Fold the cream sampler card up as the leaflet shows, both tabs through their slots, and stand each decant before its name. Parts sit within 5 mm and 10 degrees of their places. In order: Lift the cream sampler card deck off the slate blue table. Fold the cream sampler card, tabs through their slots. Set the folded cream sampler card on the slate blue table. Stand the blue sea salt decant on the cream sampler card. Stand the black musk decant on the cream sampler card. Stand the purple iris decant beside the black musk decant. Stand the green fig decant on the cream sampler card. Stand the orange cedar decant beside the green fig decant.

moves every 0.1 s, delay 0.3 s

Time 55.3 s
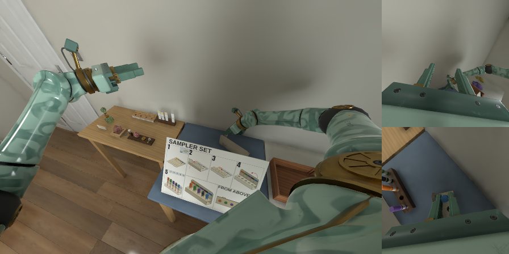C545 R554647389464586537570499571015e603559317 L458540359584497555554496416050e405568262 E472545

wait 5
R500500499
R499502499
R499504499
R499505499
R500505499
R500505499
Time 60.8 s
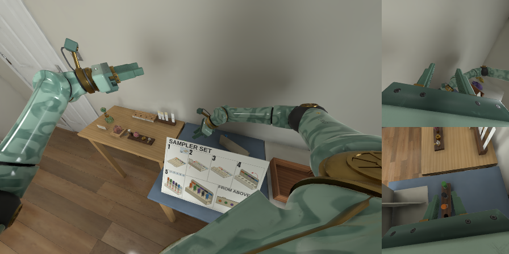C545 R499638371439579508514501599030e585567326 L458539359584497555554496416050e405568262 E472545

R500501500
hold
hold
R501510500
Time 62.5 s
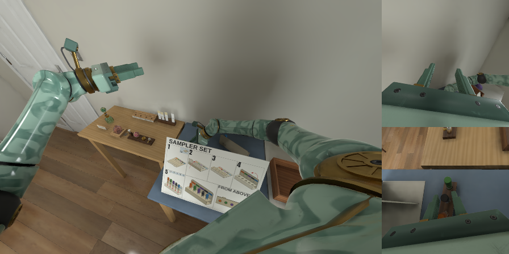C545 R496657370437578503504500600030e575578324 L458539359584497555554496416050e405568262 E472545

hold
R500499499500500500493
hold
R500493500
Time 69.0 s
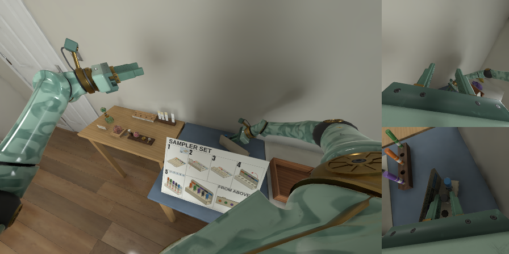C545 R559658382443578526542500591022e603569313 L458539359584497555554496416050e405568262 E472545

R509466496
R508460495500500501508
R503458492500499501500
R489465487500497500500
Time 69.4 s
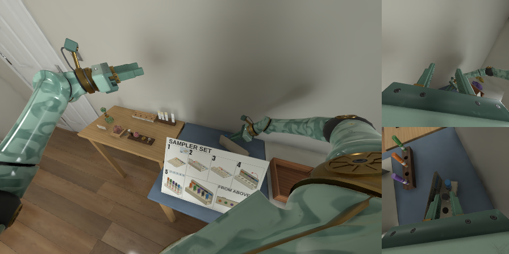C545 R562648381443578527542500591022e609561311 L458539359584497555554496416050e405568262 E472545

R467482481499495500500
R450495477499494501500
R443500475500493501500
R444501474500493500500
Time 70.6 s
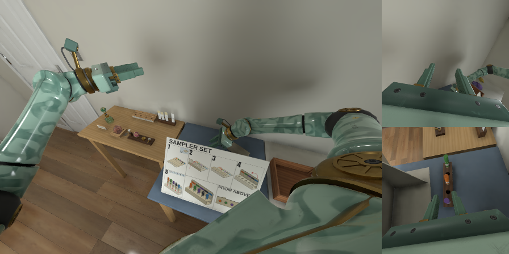C545 R524642360439578514522500598030e606560314 L458539359584497555554496416050e405568262 E472545

hold
R500510499
R500519499
R500523499
R500522499e492511502
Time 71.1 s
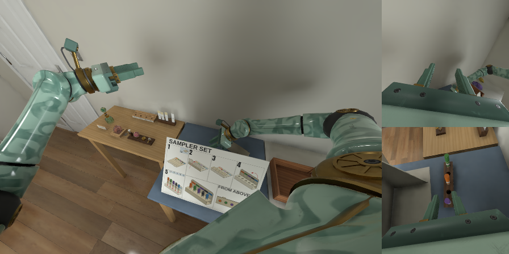C545 R524643360439578514522500598030e605561314 L458539359584497555554496416050e405568262 E472545

R500521499e492510502
R500518499
R501511499500501500500
hold
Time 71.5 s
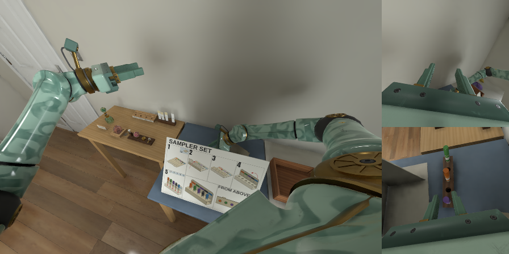C545 R524653359438578514522500598030e602567315 L458540359584497555554496416050e405568262 E472545

hold
hold
hold
R500499500500500500492
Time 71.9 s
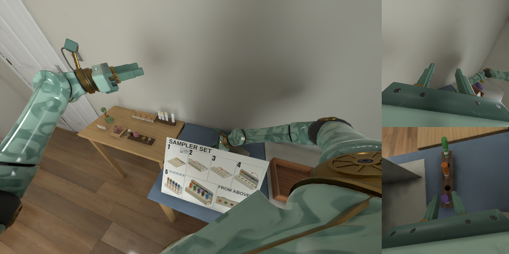C545 R524657359439578514523500597030e601569315 L458540359584497555554496416050e405568262 E472545

hold
R500500500500500500492
hold
R500500499500500500493
hold
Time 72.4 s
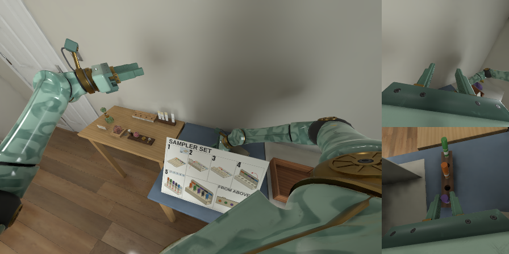C545 R524657359439578514523500597016e601568315 L458540359584497555554496416050e405568262 E472545

R500498499
R500490499
R500479500
R500469500
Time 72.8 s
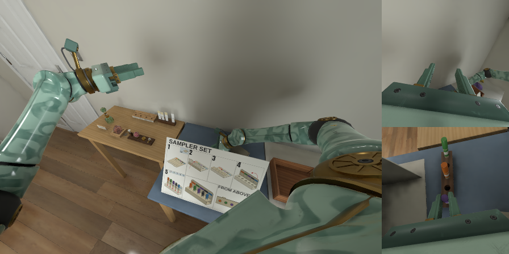C545 R524657359439578514523500597015e601568315 L458540359584497555554496416050e405568262 E472545

R500462500
R500455500
R502453501
R515461506500503500500
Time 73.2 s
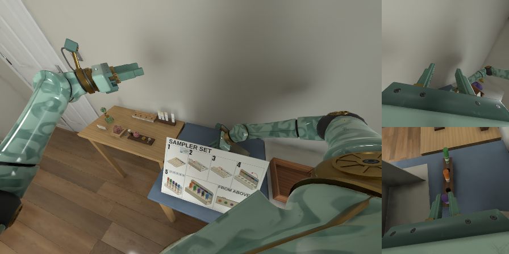C545 R524644359439578515523500597015e605561314 L458540359584497555554496416050e405568262 E472545

R529473512500507500500
R540486516500510501500
R546496518500511501500
R548499520500512500500
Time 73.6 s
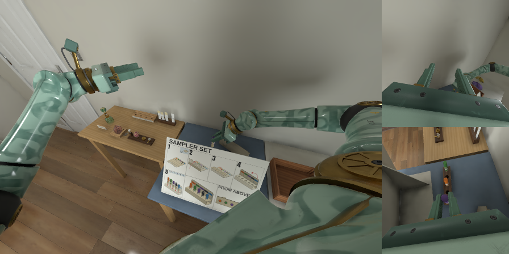C545 R531628362440578518528500596015e612551310 L458540359584497555554496416050e405568262 E472545

R548500520500512500500
R548500519500512500500
R547501518500512499500
R537512513500509499500
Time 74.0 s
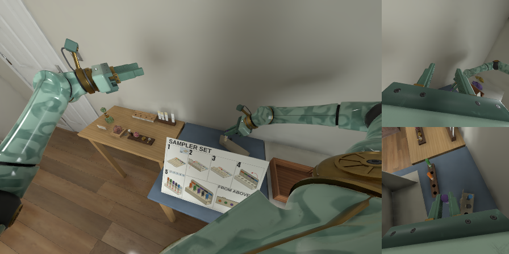C545 R551627371443577528544501590015e617545305 L458540359584497555554496416050e405568262 E472545

R524524508501507500500
R510532502
R501535497
R497531495
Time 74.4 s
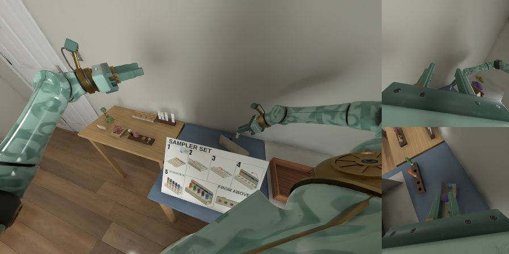C545 R567632377447577536557501582015e617545304 L458540359584497555554496416050e405568262 E472545

R497524496
R498515498
R499507499
hold
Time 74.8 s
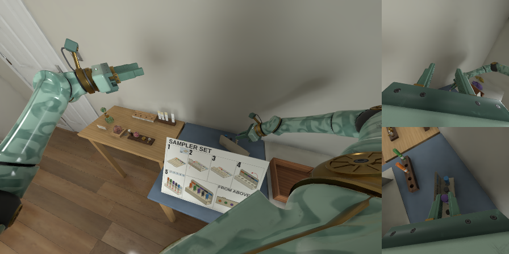C545 R567645376448577536557500582015e614553307 L458540359584497555554496416050e405568262 E472545

hold
R499499499
hold
hold
hold
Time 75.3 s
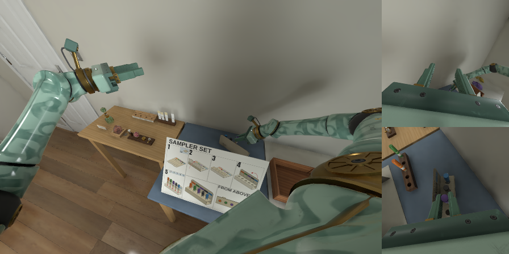C545 R566647376448577536558500582015e614554307 L458540359584497555554496416050e405568262 E472545

R500501499
R499503499
R498504499
R499505499
R500505500
R500504500
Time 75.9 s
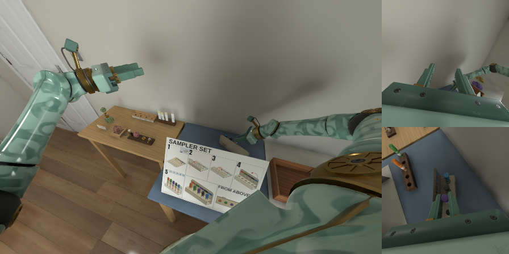C545 R566648376448577536557500582015e613555307 L458540359584497555554496416050e405568262 E472545

R500505499
R500505499
R500505500
R500505500
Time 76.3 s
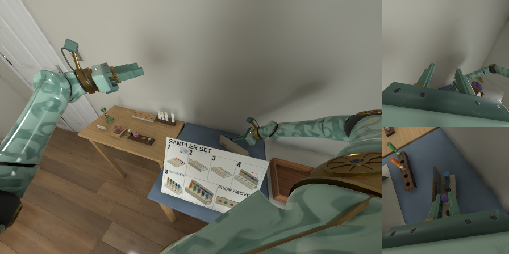C545 R566650376448577536557500582015e613557308 L458540359584497555554496416050e405568262 E472545

R500505499
R500505499
R500505500
R500505500
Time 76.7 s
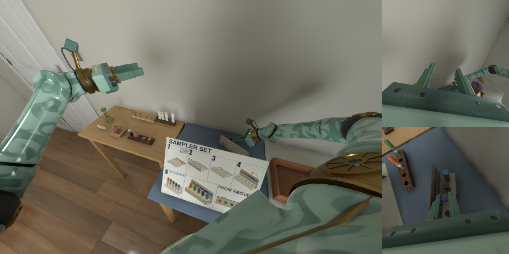C545 R566653376448577536557500582015e612559308 L458540359584497555554496416050e405568262 E472545

R500505499
R500505499
R500505500
R500504500
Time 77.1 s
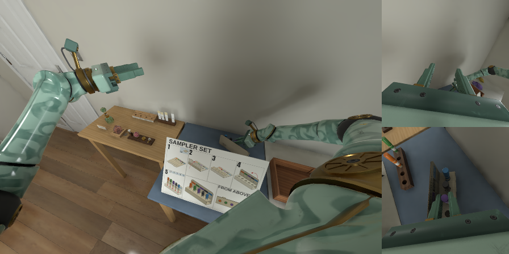C545 R566655376448577536558500582015e611561308 L458540359584497555554496416050e405568262 E472545

R500504500
R500505499
R500499499
hold
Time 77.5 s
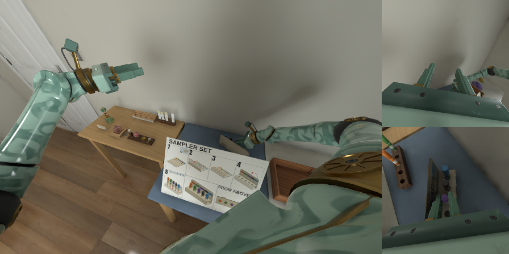C545 R566658376448577536557500582015e610563308 L458540359584497555554496416050e405568262 E472545

hold
hold
hold
hold
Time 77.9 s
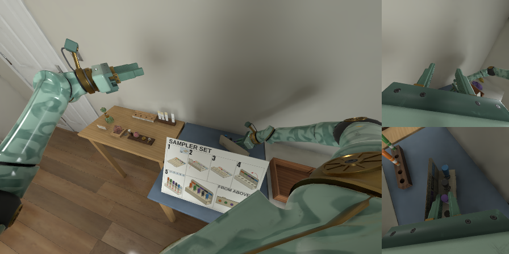C545 R566658375448577536558500582015e610563308 L458540359584497555554496416050e405568261 E472545

R500500500500500500510
R500500500500500500507
hold
hold
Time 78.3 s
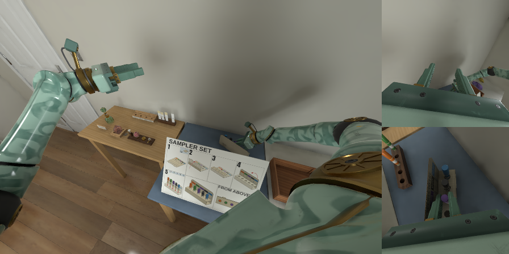C545 R566658375448577536558500582015e610563308 L458540359584497555554496416050e405568262 E472545

R500497499
R502489498
R505479497
R508469495
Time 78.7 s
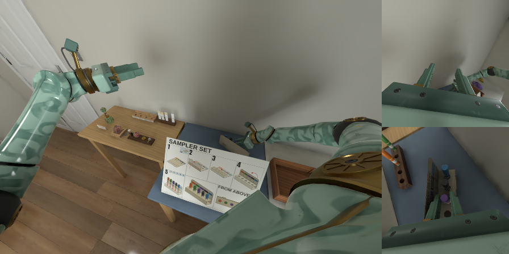C545 R566658375448577536558500582022e610562308 L458540359584497555554496416050e405568262 E472545

R508463494500500500508
R503458495499499500500
R493459496499497500500
R471475499500494500500
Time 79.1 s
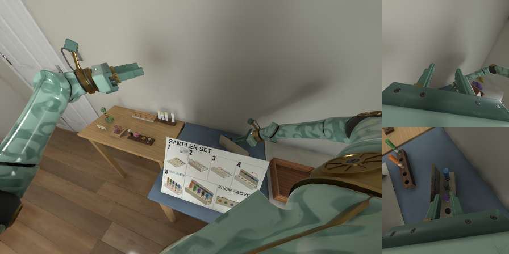C545 R568647374448577537558500582022e616552305 L458540359584497555554496416050e405568262 E472545

R450494501500491499500
R441501503499490499500
R440500503499491499500
R440499502500491499500
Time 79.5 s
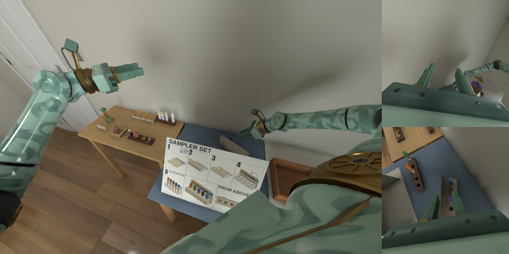C545 R560634373447578533552500585030e616548306 L458539359584497555554496416050e405568262 E472545

R441499502500491499500
R441500502500491499500
R441500502500491500500e466516524
R441501502500491499500
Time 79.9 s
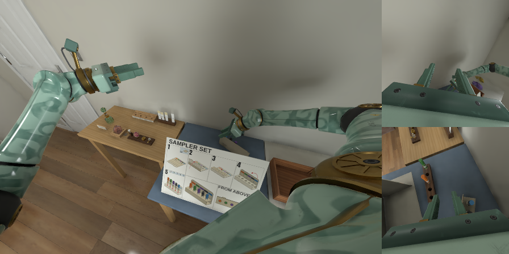C545 R534634374444579525540500592030e606558314 L458540359584497555554496416050e405568262 E472545

R442503502500490499500
R444506501500489499500
R449509501500488499500
R463514500500489499500
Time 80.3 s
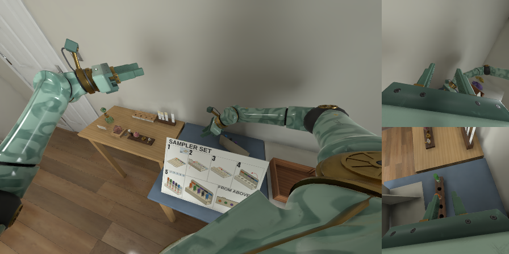C545 R508635374442580516526500596030e590565324 L458540359584497555554496416050e405568262 E472545

R478515499500490499500
R490511499500494499500
R497505500500497500500
hold
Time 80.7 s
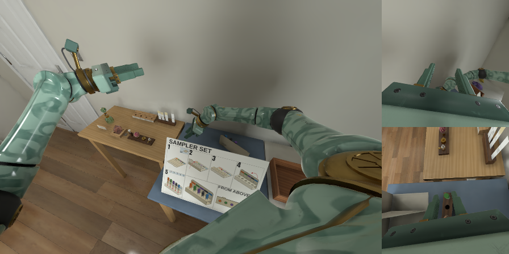C545 R488641374441581504507500600030e573571329 L458540359584497555555496416050e405568262 E472545

hold
hold
R500510499
R500520500
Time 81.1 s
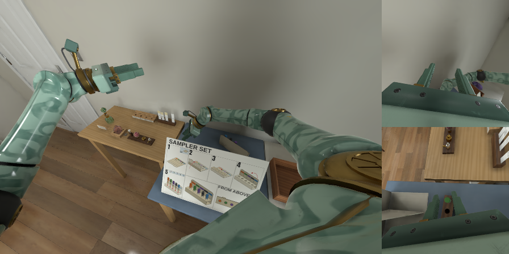C545 R487643375441581502505500600030e571572329 L458540359584497555554496416050e405568262 E472545

R500524500500499500500
R501523500
R501522500
R500519499
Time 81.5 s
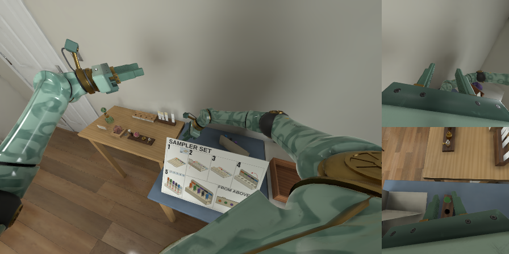C545 R487648375441581502504500600030e567576328 L458540359584497555554496416050e405568262 E472545

R500511500
hold
hold
R501499499500500500492
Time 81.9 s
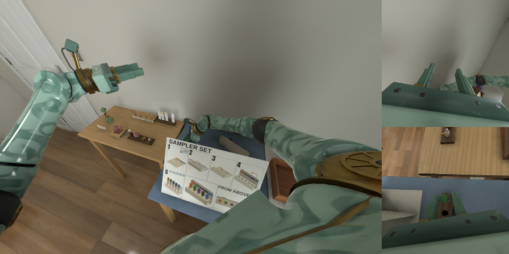C545 R487657375441581502504501600030e563580326 L458540359584497555554496416050e405568262 E472545

hold
R500500500500500500492
hold
R500500500500500500493
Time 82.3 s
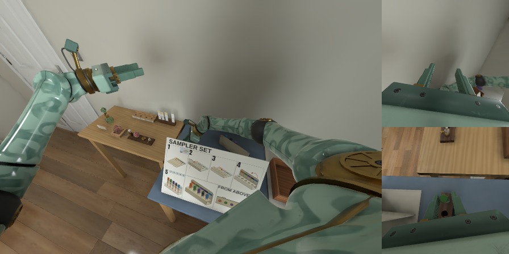C545 R487658375441581502504500600022e563580326 L458540359584497555554496416050e405568262 E472545

hold
R500498500
R500489500
R500477500
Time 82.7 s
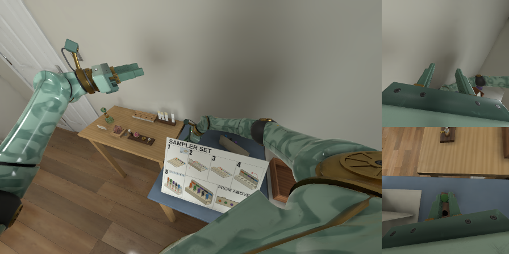C545 R487658375441581502504501600016e563580326 L458540359584497555554496416050e405568262 E472545

R500467499
R500459499
R501453500
R505451500500500500500
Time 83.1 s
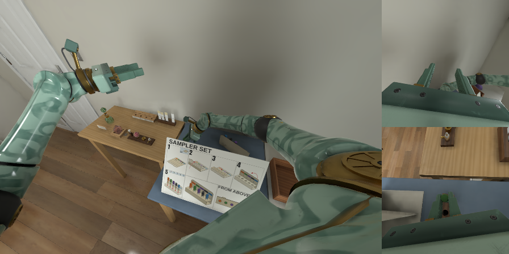C545 R487649375441581502504500600015e568575328 L458540359584497555554496416050e405568262 E472545

R521462498500502500500
R537476497499505500500
R548488497499506500500
R552496497500507500500
